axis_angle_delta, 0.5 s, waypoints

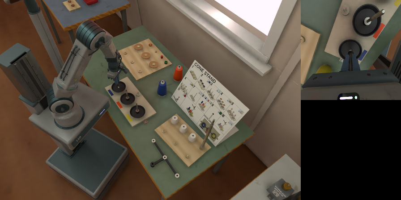R 101 374 91, 0 0 -100, 14 -99 0, 8. Base. Camera 787 -326 1236, -30 49 -82, 85 52 0

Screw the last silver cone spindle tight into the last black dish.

position: 0.1 0.0 -0.3; rotation: 0.73 0.11 -0.67 0.1; gripper: 0.0
base: 0.0 0.0 0.0
